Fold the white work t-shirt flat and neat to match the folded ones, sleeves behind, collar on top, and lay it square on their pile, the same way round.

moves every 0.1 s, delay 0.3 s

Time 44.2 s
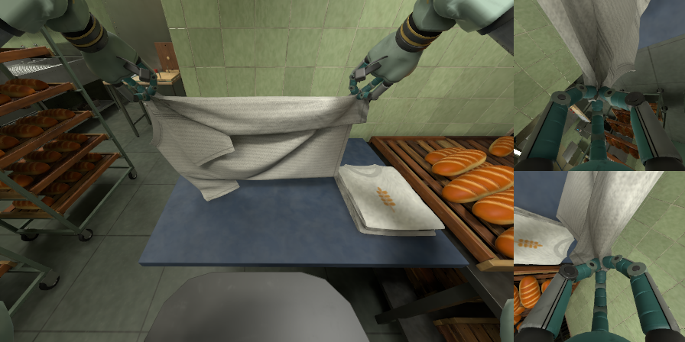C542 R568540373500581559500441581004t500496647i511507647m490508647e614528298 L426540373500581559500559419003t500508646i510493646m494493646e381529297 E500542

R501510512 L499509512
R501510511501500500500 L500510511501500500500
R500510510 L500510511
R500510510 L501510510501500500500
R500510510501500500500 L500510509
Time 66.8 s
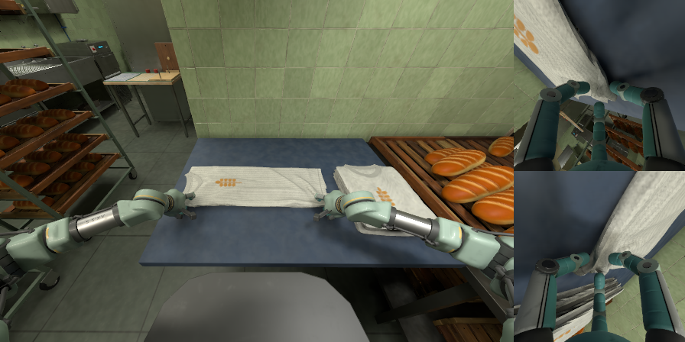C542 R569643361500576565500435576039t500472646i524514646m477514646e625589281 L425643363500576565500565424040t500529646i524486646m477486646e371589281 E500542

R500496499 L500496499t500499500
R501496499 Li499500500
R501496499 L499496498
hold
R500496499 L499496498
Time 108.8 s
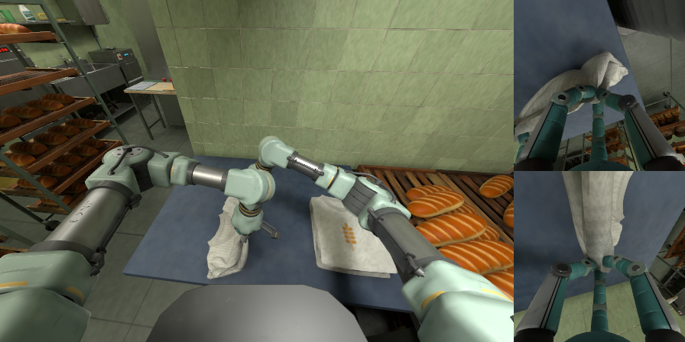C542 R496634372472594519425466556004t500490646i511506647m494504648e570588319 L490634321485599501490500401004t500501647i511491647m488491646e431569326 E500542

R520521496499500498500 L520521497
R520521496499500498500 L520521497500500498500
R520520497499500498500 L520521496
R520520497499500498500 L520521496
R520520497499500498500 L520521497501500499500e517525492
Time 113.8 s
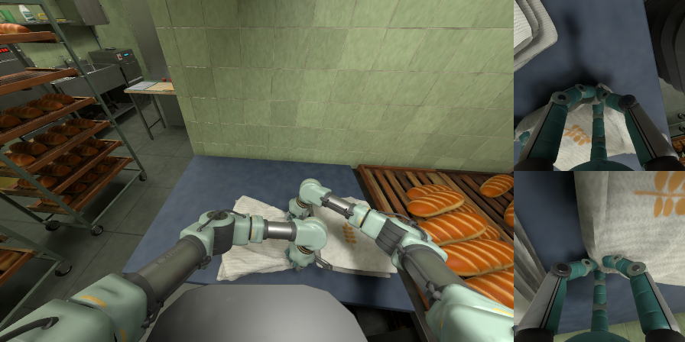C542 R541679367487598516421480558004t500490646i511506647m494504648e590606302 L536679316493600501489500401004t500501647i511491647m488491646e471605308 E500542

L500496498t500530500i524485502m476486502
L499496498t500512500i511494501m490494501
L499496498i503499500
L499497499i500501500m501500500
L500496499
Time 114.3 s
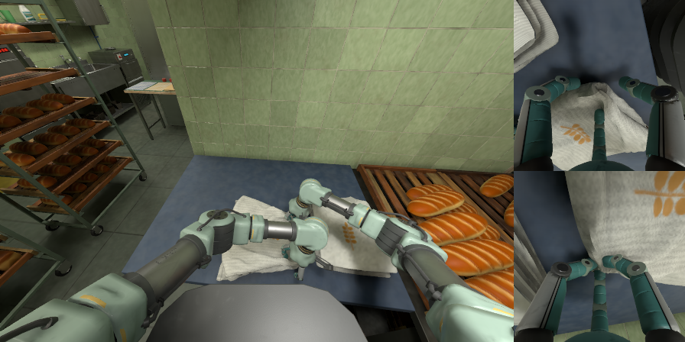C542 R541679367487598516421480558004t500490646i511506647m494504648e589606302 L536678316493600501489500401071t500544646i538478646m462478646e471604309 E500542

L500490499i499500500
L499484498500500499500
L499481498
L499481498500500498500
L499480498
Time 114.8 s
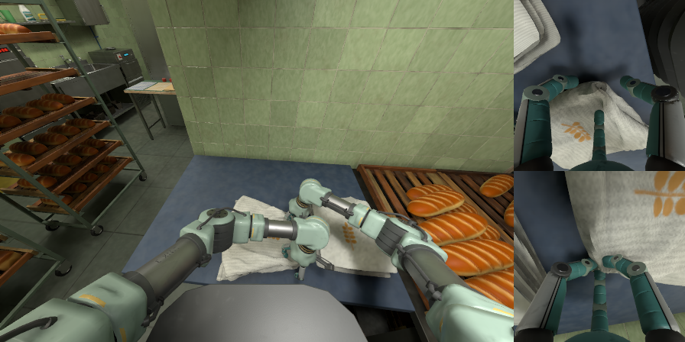C542 R541679367487598516421480558004t500490646i511506647m494504648e590606302 L536676316493600501489500401070t500543647i538479646m463478646e472604309 E500542

L499480499500500499500e496492506
L499480498500500499500e497493505
L498481499
L493486503500498499500
L487491508500497499500
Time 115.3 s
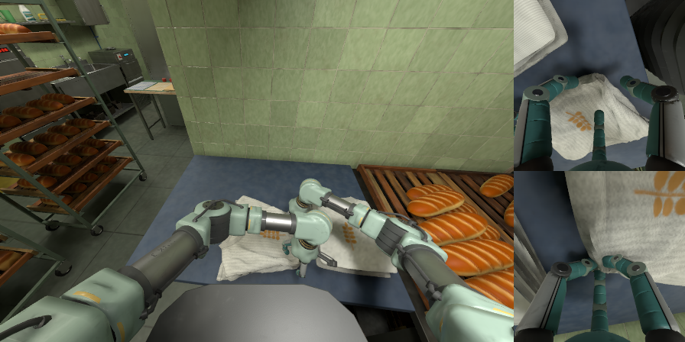C542 R541679367487598516421480558004t500490646i511506647m494504648e590606302 L536666315496600501489500401070t500543647i537479646m463478646e469599313 E500542

L481494512500496499500
L478494514500495500500
R499498499 L475494516500494500500
L474494518500493500500
L471494520500493499500
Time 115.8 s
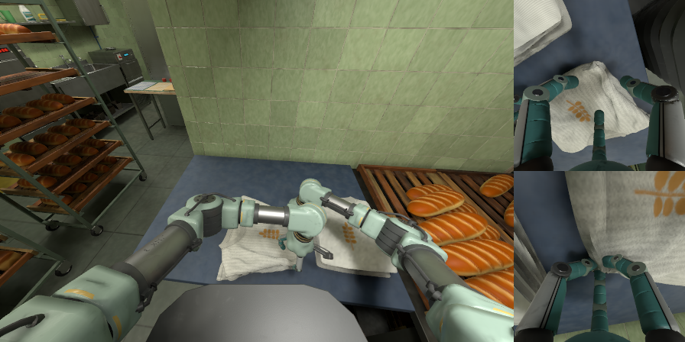C542 R541679367487598516421480558004t500490646i511506647m494504648e590606302 L531662319497600501494500400070t500543647i537479646m463478646e463596316 E500542

L470493520500493499500
L468493521500493499500
L467493522500492500500
L466493523500492500500e472497502
L466492523500491500500
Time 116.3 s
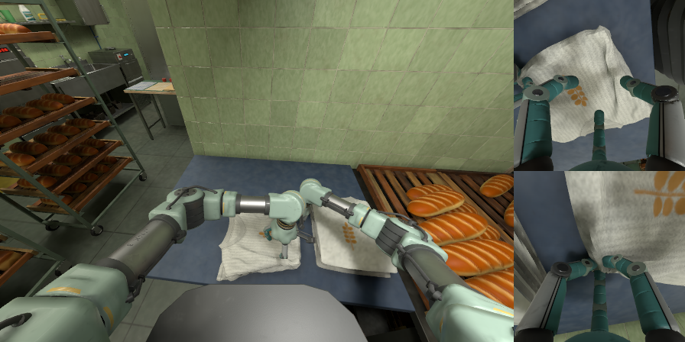C542 R541679367487598516421480558004t500490646i511506647m494504648e590606302 L519660328498600500504500400070t500543647i537479646m463478646e453594319 E500542

L466492523500491499500
L466492524500492499500
L466493523500492499500
L467493523500492500500
L467493522501492500500
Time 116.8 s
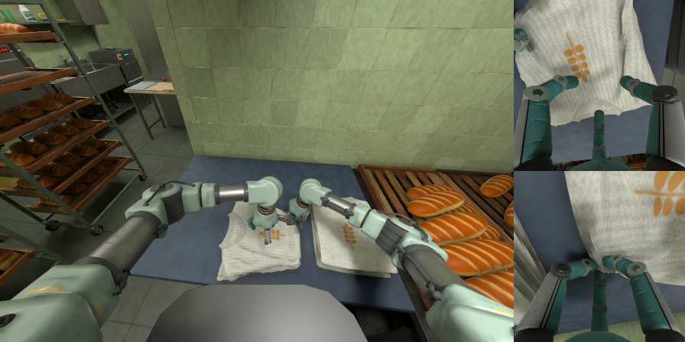C542 R541679367487598516421480558004t500490646i511506647m494504648e590606302 L504657339498600500518500402070t500543647i537479646m463478646e439591320 E500542

L469493522501492500500
L470493520501493499500
L472493519500493499500
L474494517500494500500
L476494516500494500500
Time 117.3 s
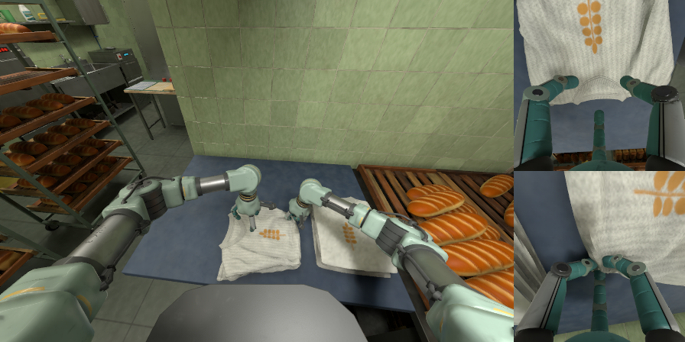C542 R541679367487598516421480558004t500490646i511506647m494504648e590606302 L488654351499600500531500405070t500543647i537479646m463478646e426587320 E500542

L480495514500495500500
L482495512500496500500
L489497507
hold
L499498499
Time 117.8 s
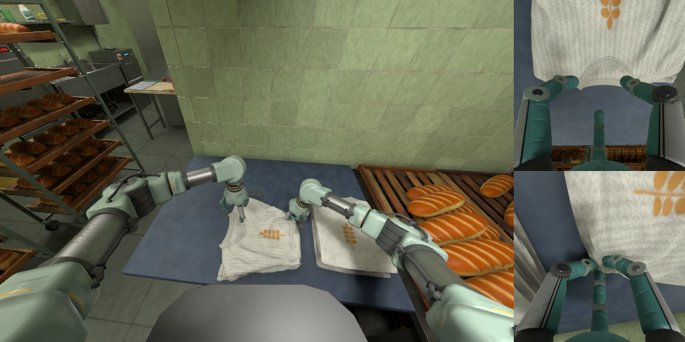C542 R541679367487598516421480558004t500490646i511506647m494504648e590606302 L478653359500600500539500408070t500543647i537479646m463478646e420585319 E500542

hold
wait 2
Le502505499
R500498499e497504502 Le501506500
Re499507503 Le500507501
Re501509504 Le499506503
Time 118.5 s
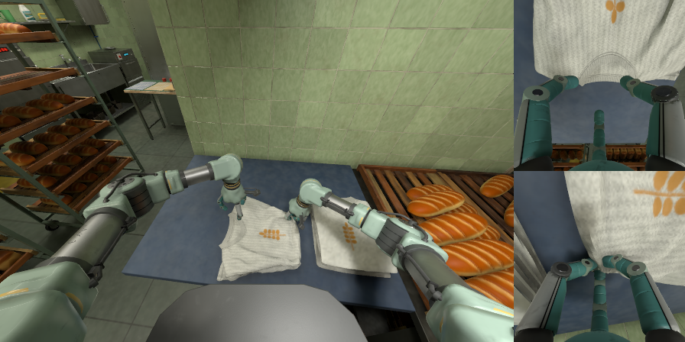C542 R541679367487598516421480558004t500490646i511506647m494504648e590606302 L477652360500600500540500408070t500543647i537479646m463478646e419585319 E500542

Re502510505 L499497499500499500500e499507504
Re503511505 Le499507504
Re503511506 Le499508504
Re503512506 Le500508504
Re503512506 Le500508504
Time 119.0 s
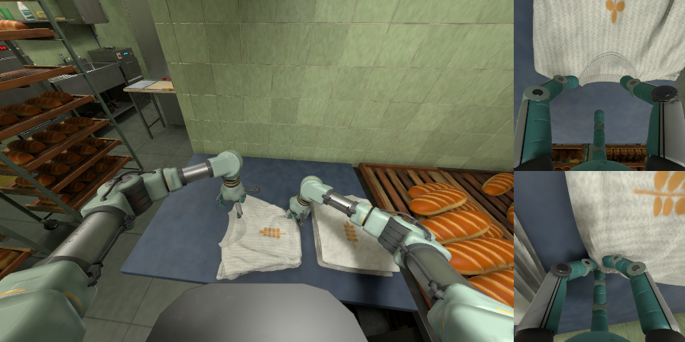C542 R541674367487598516421480557004t500490646i511506647m494504648e592604303 L477647360500600500540500408070t500543647i537479646m463478646e418583320 E500542

Re502512506 Le500507504
Re502511506 L500499499e500508504
Re501510506 Le501507503
Re500509505 Le501506503
R499498499e499507505 Le501505502
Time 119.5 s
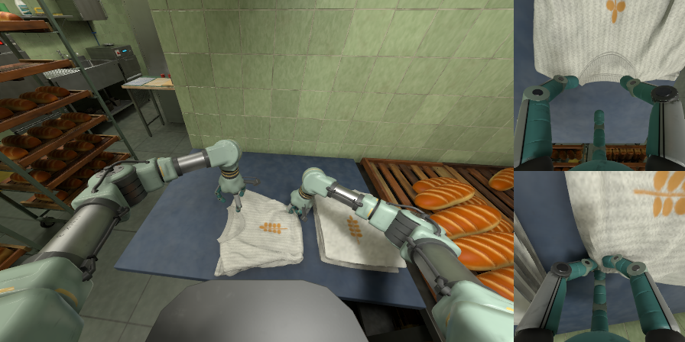C542 R541663367487598516421480558004t500490646i511506647m494504648e595599304 L476636360500600500541500409070t500543647i537479646m463478646e417575322 E500542

L500499498
hold
hold
hold
hold
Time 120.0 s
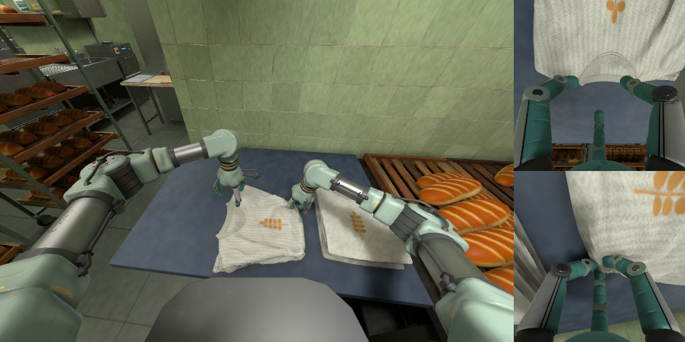C542 R541656367487598516421480558004t500490646i511506647m494504648e596595305 L477629360500600500541500409070t500543647i537479646m463478646e417570322 E500542

hold
L500501502
L501503506
L501505509
L502507510
L502508511
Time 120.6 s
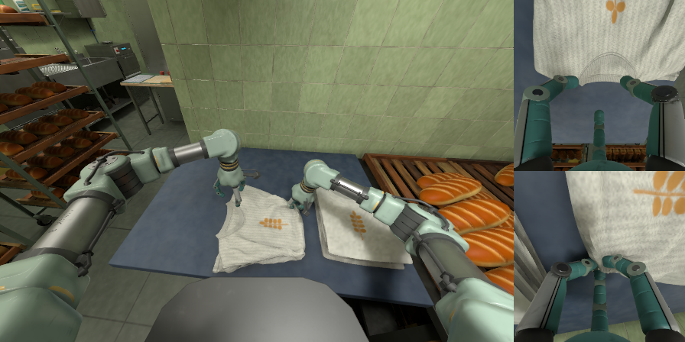C542 R541656367487598516421480558004t500490646i511506647m494504648e596595305 L477630360500600500541500409070t500543647i537479646m463478646e417571322 E500542

L502509512
L502509512
L502511512
L502512511
L502512511
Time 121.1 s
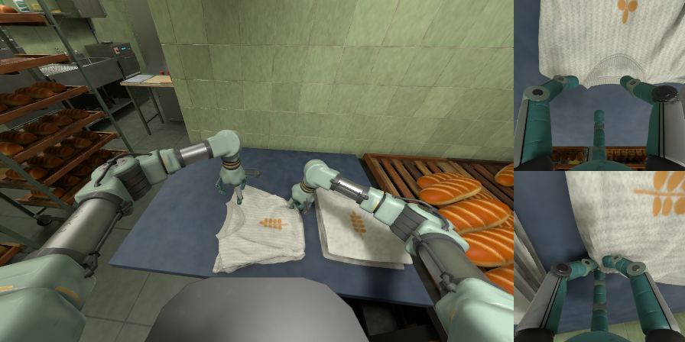C542 R541656367487598516421480558004t500490646i511506647m494504648e596595305 L478634366500600499541500409070t500543647i537479646m463478646e422574323 E500542

L502513511
L501514510
L501515509
L501515508
L501516506
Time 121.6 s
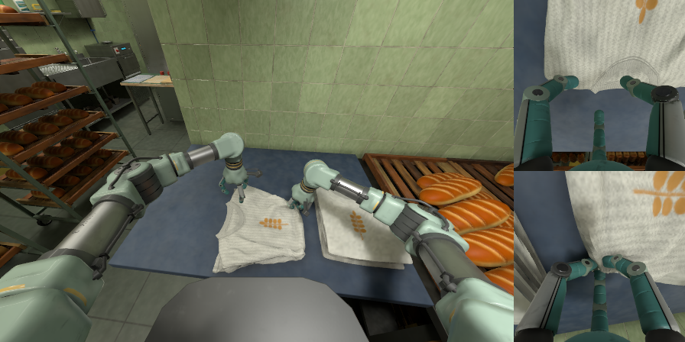C542 R541656367487598516421480558004t500490646i511506647m494504648e596595305 L479640372500600499541500409070t500543647i537479646m463478646e428578324 E500542

L501516505
L501515504
L501515504
L500516502
L500515501
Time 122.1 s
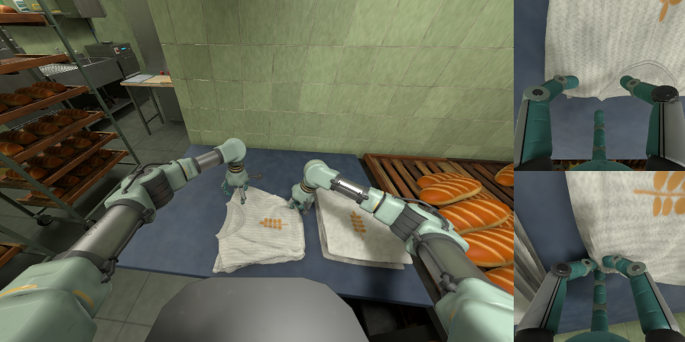C542 R541656367487598516421480558004t500490646i511506647m494504648e596595305 L480648376500600499541500409070t500543647i537479646m463478646e433582323 E500542

L499514500
L499512500
L499511500
L500509499
hold
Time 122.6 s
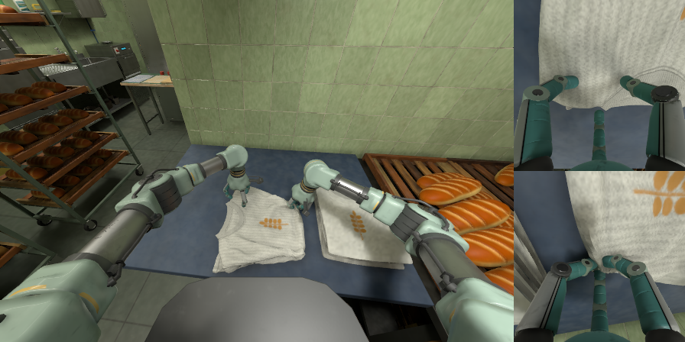C542 R541656367487598516421480558004t500490646i511506647m494504648e596595305 L480656377500600499541500409070t500543647i537479646m463478646e437586322 E500542

L499502498
hold
hold
hold
Li501499501
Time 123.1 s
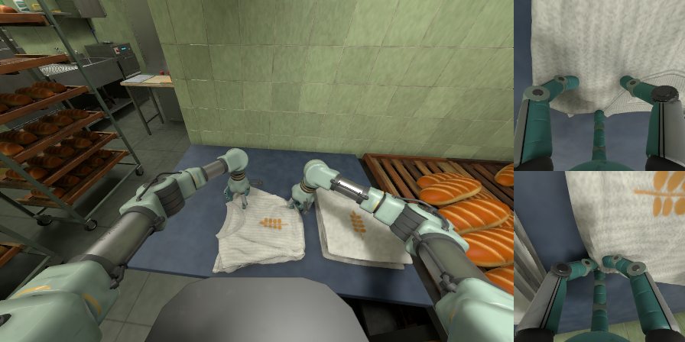C542 R541656367487598516421480558004t500490646i511506647m494504648e596595305 L480659378500600500541500409069t500543647i537479646m463478646e438587322 E500542

L499501498
L499502498
hold
L499502498
hold
Lt500500499
hold
Li502498500
Li502498501
Lt500496500i497502500m504503500
L500501498
Li496502500
Lt500496500m504502500
Lt500496501i496502501m504502500
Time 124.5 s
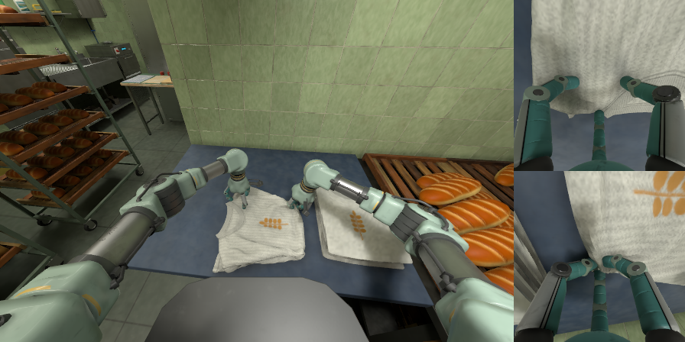C542 R541656367487598516421480558004t500490646i511506647m494504648e596595306 L480659378500600500540500409066t500541646i536480646m464479646e438588322 E500542

Lm504502500
Lt500496500i501500500m504502500
L498502497t500495500m504502500
Lt500494500m504502500
Lm504502500
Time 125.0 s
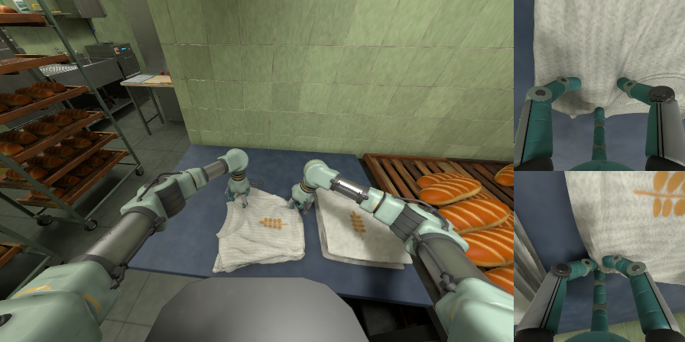C542 R541656367487598516421480558004t500490646i511506647m494504648e596595305 L481659378500600500541500409058t500537647i533480647m470482646e438587322 E500542

Lt500494500i501500501m504503500
Lt500494500m504503500
Lt500494499m504503500
Lt500493499m504503500
Lm505503500
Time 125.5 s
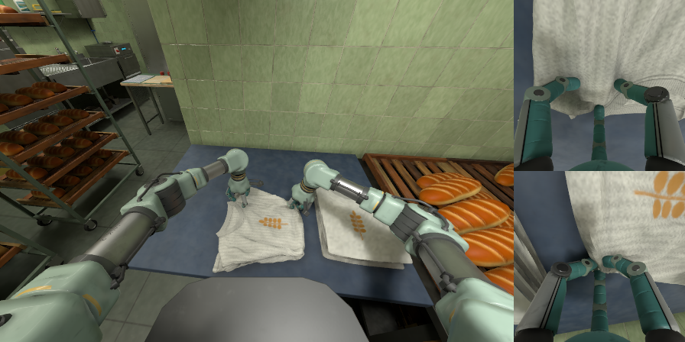C542 R541656367487598516421480558004t500490646i511506647m494504648e596595306 L481659378500600500541500409051t500532647i534479646m475485647e438588322 E500542

Lt500494500m505503500
Lt500494500m505503500
Lt500494500m505503500
Lt500498499m506503499
Lm506504499
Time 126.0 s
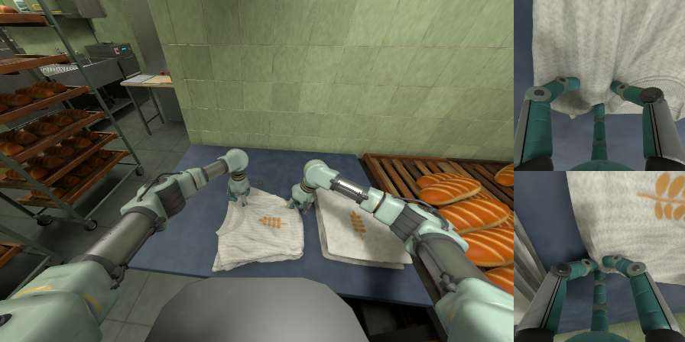C542 R541656367487598516421480558004t500490646i511506647m494504648e596595306 L481659378500600500541500409044t500527647i534479646m479488647e438588322 E500542

Lm506504499
Lm506504499
Lt500499500m506504499
Lm506504499
Lm506504499
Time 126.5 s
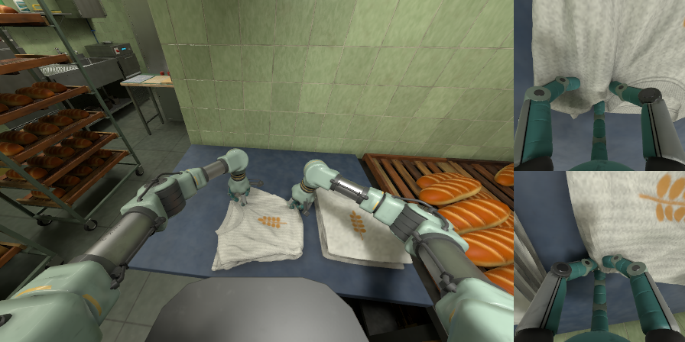C542 R541657367487598516421480558004t500490646i511506647m494504648e596595306 L481659378500600500541500409039t500525647i534479646m484491647e438588322 E500542

Lm507504499
Lm507504499
Lm508505498
Lm508505498
Lt500492497i492505499m512507493
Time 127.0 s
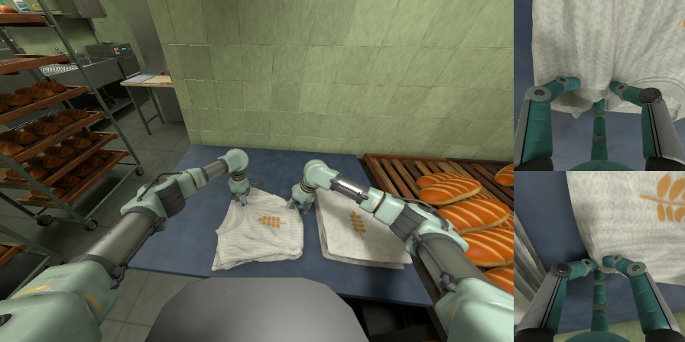C542 R541656367487598516421480558004t500490646i511506647m494504648e596595306 L480659378500600500541500409036t500526647i534480646m489493649e438588322 E500542

Lt500480491i476514492m525515481
Lt500470484i463521482m535520466
Lt500472484i464520480m532519467
Lt500479488i474514484m523514476
L500499498m521513478
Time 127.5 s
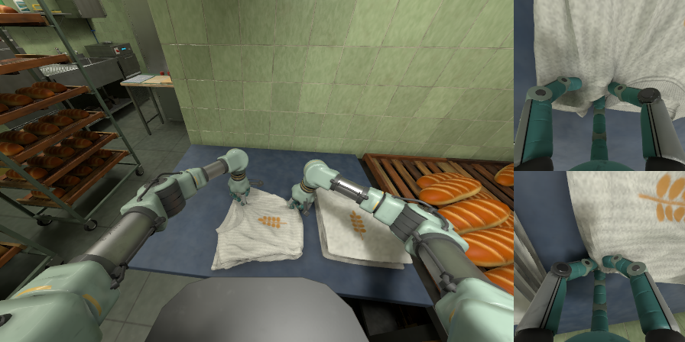C542 R541657367487598516421480558004t500490646i511506647m494504648e596595305 L480660378500600500541500409014t500515643i524487644m503502641e438588322 E500542

Lt500482489i475513485m516510484
L500499498t500485491i478512486m510507492
L500498498t500484491m510507491
Lt500483490i477513485m510506489
L500499498t500482489i475515483m510506487
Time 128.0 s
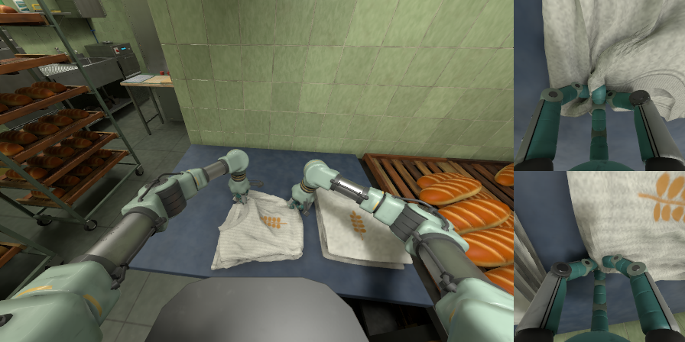C542 R541656367487598516421480558004t500490646i511506647m494504648e596595305 L481660378500600500540500409012t500505639i514492640m519510630e439588322 E500542

L501499498t500481488i474516482
Lt500480487i473517481m511506486
Lt500479486
L501499498t500479486i472518480
Lt500479485i472519479
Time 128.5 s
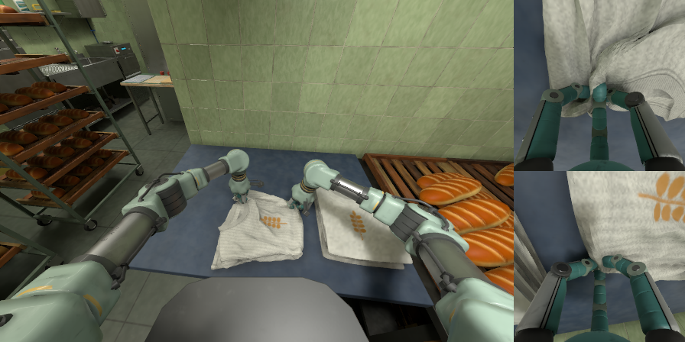C542 R541656367487598516421480558004t500490646i511506647m494504648e596595305 L481660378500600500540500409011t500502641i514490642m519511632e439588322 E500542

Li471519478
L501500498t500479484i471520478
hold
L501500498t500479484
L501500498i471520477
L502500498
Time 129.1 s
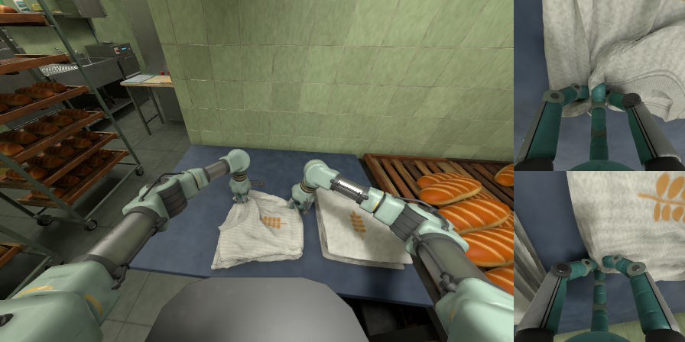C542 R541657367487598516421480558004t500490646i511506647m494504648e596595305 L482660377500600500540500409010t500500643i513489643m520509632e440588322 E500542

hold
L502500498t500479483
hold
L502500498
hold
L502500498
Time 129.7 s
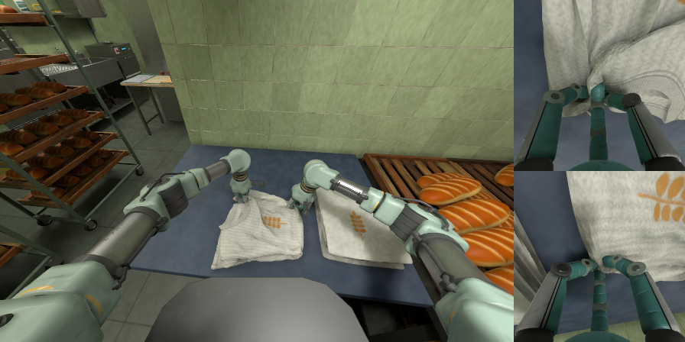C542 R541657367487598516421480558004t500490646i511506647m494504648e596595305 L482660377500600500541500409010t500500643i513489643m520509632e440588322 E500542

hold
hold
hold
hold
hold
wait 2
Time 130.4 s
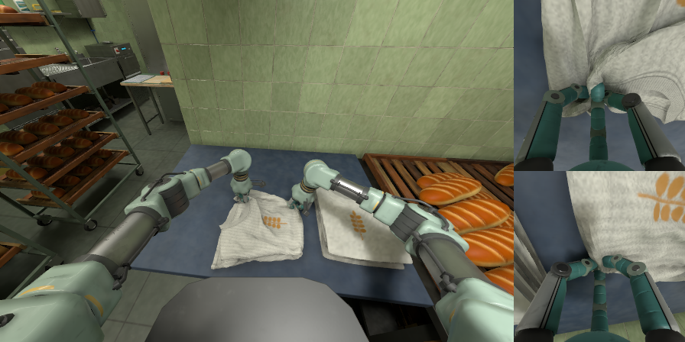C542 R541656367487598516421480558004t500490646i511506647m494504648e596595305 L483660378500600500541500409010t500500643i513488643m520509632e441588322 E500542

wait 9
R499494498 L499495497
R499489497500500499500 L498490495501500500500
R500485497 L496485494
R500483496 L496483494502500499500
R499482495501500499500 L495481494502500499500t500480484m502503496
R498481495 L496480493m497499504
R498481495501500498500 L495479493502500500500m496498506
R499481494 L496479492502500500500t500479483i471522476
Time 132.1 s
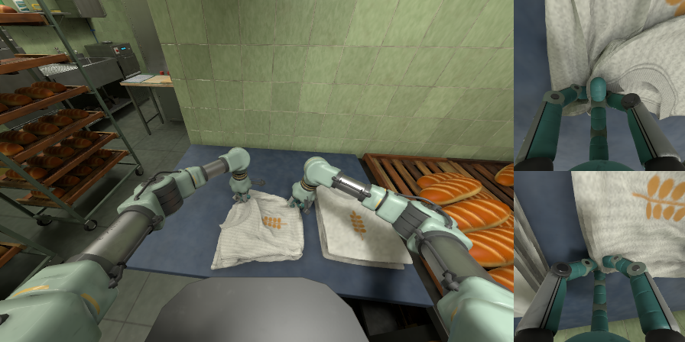C542 R541652366488598516420481557004t500490646i511506647m494504648e598592306 L482655376500600502540501409019t500499642i513487643m530516619e434586322 E500542

R499480492501500499500 L496480491502500500500m500500501
R499479492502500499500 L496479490502500500500m501501498
R498479491 L496478489502500500500
R497478490501501498500 L496478489502500500500
R497478489501501498500 L496477488503500500500m500501500
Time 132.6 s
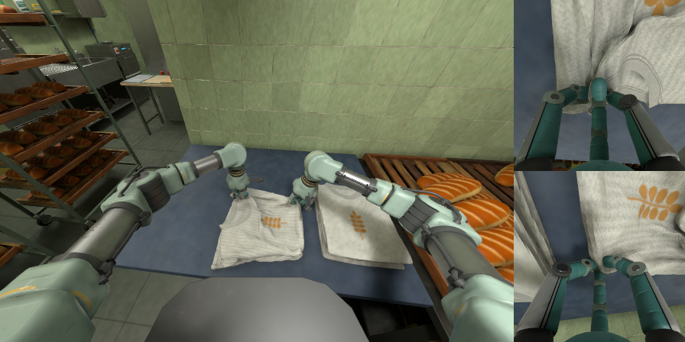C542 R541643364490598518420482557004t500490646i511506647m494504648e600587307 L480646373500600505540504409017t500498643i513487643m526515624e427581322 E500542

R497477489502500498500 L495477488503500499500m500500501
R497478488502500499500 L496477486503500499500
R497477488502500499500 L496476487503500499500
R497477488502500499500 L497476486503500500500m500500499
R498476488502500498500 L496476486503499500500t500480483
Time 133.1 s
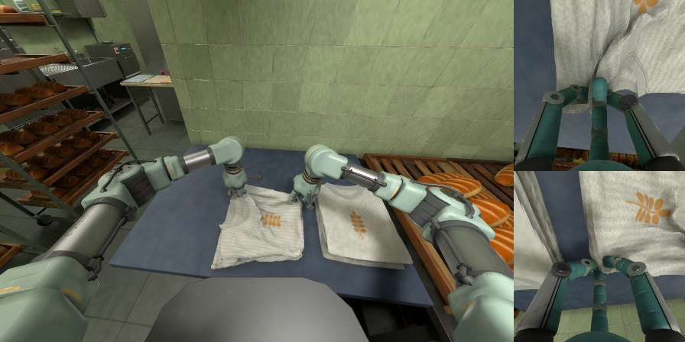C542 R540635360492598520420482557004t500490646i511506646m494504648e602582307 L479637369501600509540508409019t500498643i513486643m527516623e421577322 E500542

R498477488 L497476486503500500500
R498476488501501498500 L497475487503500500500m500500501
R497476489502501499500 L497475487503500500500
R498476489502500498500 L497475488503500500500
R498476490502500498500 L497475488503500499500m500500499
